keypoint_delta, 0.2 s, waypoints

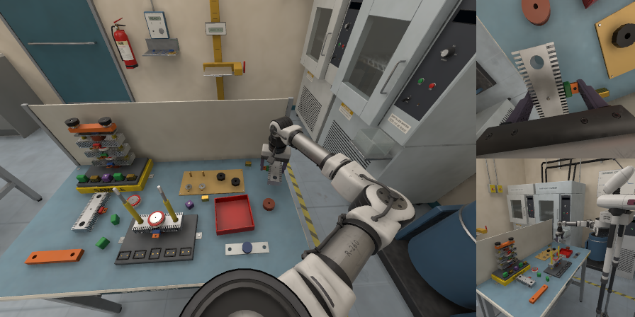R 152 568 530, 0 100 3, -98 -1 19, 81. Base. Camera 645, 0 69 72, 100 0 0

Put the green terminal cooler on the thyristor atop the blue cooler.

R490475483477501475523499525 B500500500
